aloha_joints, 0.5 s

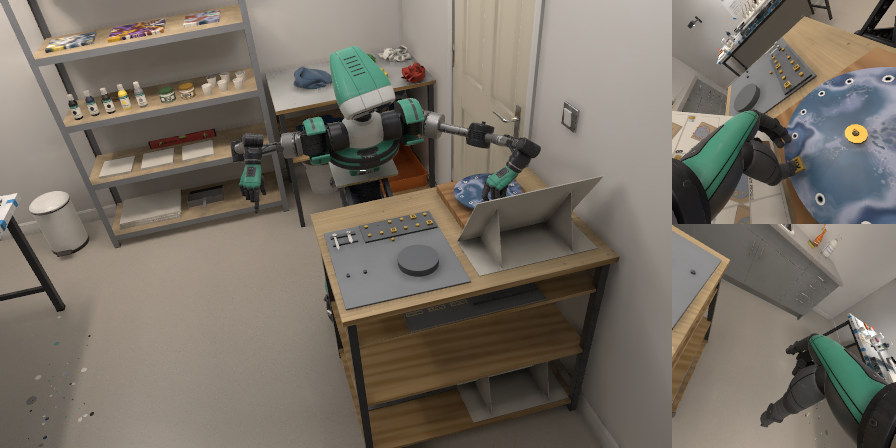R joints 118 106 -71 121 83 -90 32, 400 -475 177, -1 0 -100, 94 -35 0, 70, tips 15 -12 123, 16 102 125, 6 44 74, -10 40 66, -22 39 60. L joints 95 49 -55 54 106 -105 -77, 588 353 92, -1 0 -100, -3 100 0, 28, tips 14 -25 125, 24 -68 126, 6 -68 126, -10 -40 64, -22 -40 59. Torso joints 157. Base. Camera 2097 -416 1246, -80 10 -59, 21 97 -12
[1.666, 0.861, -0.968, 0.945, 1.856, -1.825, -1.347, 0.29, 0.014, -0.025, 0.125, 0.024, -0.068, 0.126, 0.006, -0.068, 0.126, -0.010, -0.040, 0.064, -0.022, -0.040, 0.059, 2.061, 1.856, -1.232, 2.105, 1.447, -1.568, 0.554, 0.73, 0.015, -0.012, 0.123, 0.016, 0.102, 0.125, 0.006, 0.044, 0.074, -0.010, 0.040, 0.066, -0.022, 0.039, 0.060, 0.157, 0.000, 0.000, 0.000]

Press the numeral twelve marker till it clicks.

[1.641, 0.864, -0.965, 0.964, 1.857, -1.804, -1.345, 0.29, 0.015, -0.026, 0.125, 0.024, -0.068, 0.126, 0.006, -0.068, 0.126, -0.010, -0.040, 0.066, -0.022, -0.039, 0.060, 2.060, 1.852, -1.232, 2.104, 1.445, -1.568, 0.556, 0.73, 0.016, -0.012, 0.123, 0.015, 0.105, 0.124, 0.006, 0.044, 0.074, -0.010, 0.040, 0.066, -0.021, 0.039, 0.060, 0.157, 0.000, 0.000, 0.000]
